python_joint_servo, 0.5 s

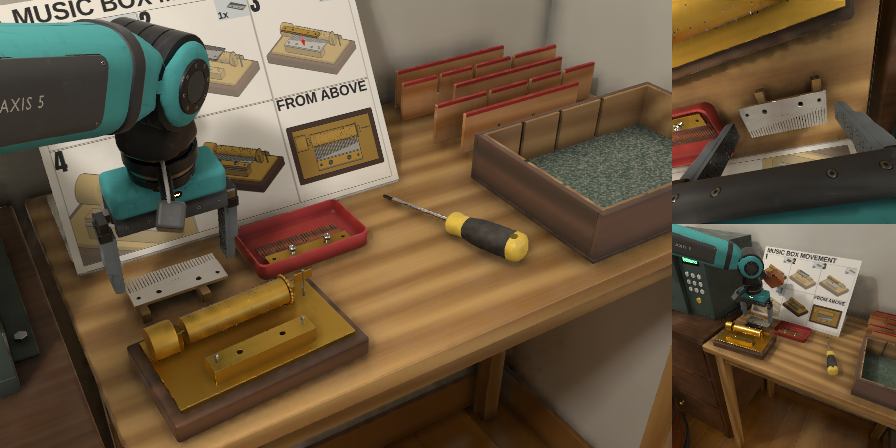R joints -19 7 102 8 65 -51, 694 264 44, 5 13 -99, -92 39 0, 110. Camera 305 -272 524, 64 52 -56, 62 -78 -2
arm.servo_j([-0.334, 0.127, 1.773, 0.132, 1.142, -0.890])
arm.gripper.move(0.110)

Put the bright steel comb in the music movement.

arm.servo_j([-0.335, 0.134, 1.796, 0.134, 1.109, -0.894])
